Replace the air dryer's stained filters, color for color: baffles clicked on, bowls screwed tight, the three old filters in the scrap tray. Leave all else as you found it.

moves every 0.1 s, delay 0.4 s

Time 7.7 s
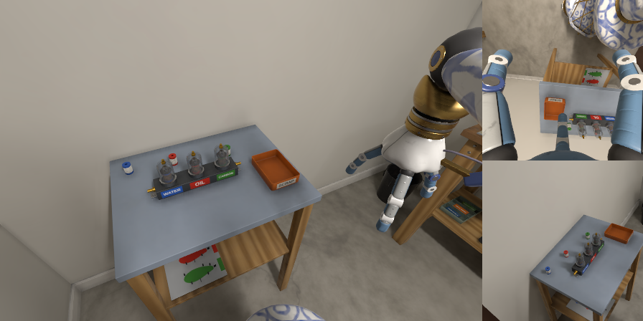C541 R575587327501600500400501497142t500418647i571541647m429541647e553536249

hold
R500498500
R500492500e500492500
R500484500e500484500
R500478500e500478500
R500473500e500478501
R500473500e500478501
R500477500e500478501
R500480500e500478500
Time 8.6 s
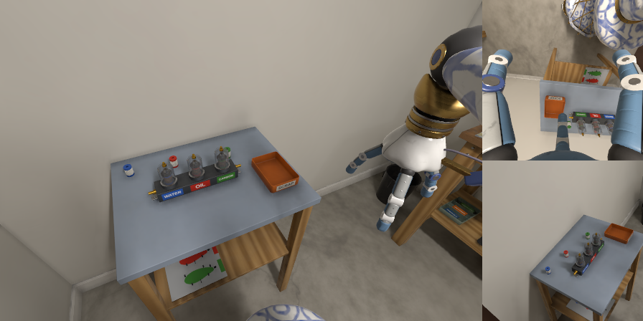C541 R575586327501600500400501497142t500418647i571541647m429541647e553536249

R500479500e500478500
R500478500e500478500
R500478500e500478500
R500479500e500478500
R500480500e500478500
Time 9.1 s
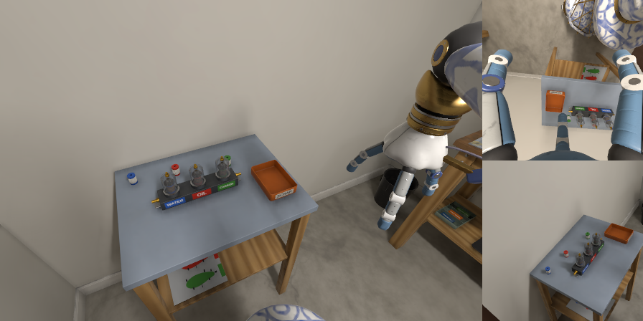C541 R575585327501600500400501497142t500418647i571541647m429541647e553536249

R500484500e500479499
R500491500e500486499
hold
hold
hold
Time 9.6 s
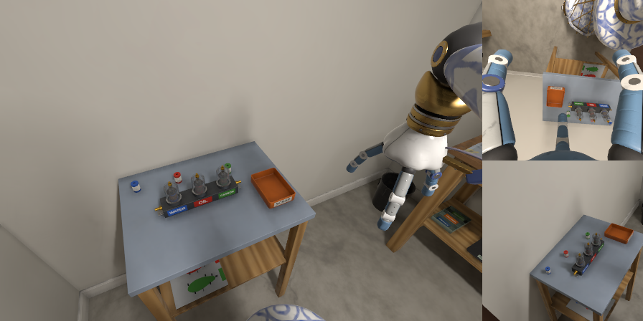C541 R575586327501600500400501497142t500418647i571541647m429541647e553536249

B503502505
B511508518
B521515535
B530522550
B537527561
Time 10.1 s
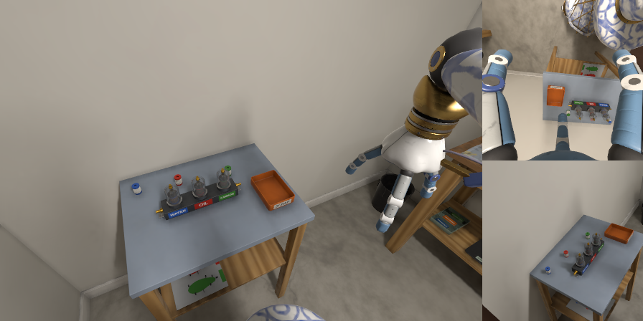C541 R575587327501600500400501497142t500418647i571541647m429541647e552536249

B541531568
R499500501 B542532571
B539530568
B536527562
B529522550
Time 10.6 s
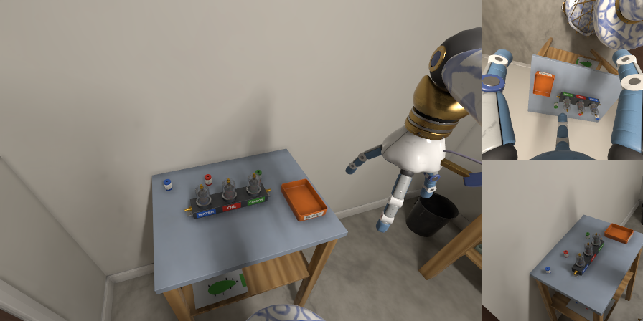C541 R575587327501600500400501497142t500418647i571541647m429541647e552536249

B521515535
B511508519
hold
hold
hold
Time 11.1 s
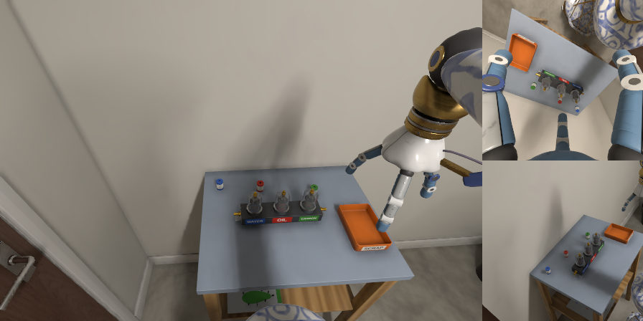C541 R575587327501600500400501497142t500418647i571541647m429541647e553536248

hold
hold
hold
R500500504500515500500t500503500i497499500m503498500
R499501508500531500500t500509500i493496500m507496500
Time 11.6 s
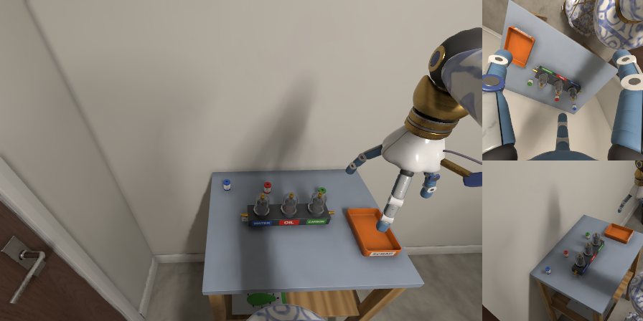C541 R575587327501600500400501497142t500418647i571541647m429541647e553536249

R499505512500539500500t500512500i490494500m510494500
R499509515500540500500t500510500i491494500m509495500
R499513518500541500500t500507500i491495500m509495500
R498516520500543500500t500506500i491495500m509495500
R499518521500545500500t500505500i491495500m509495500
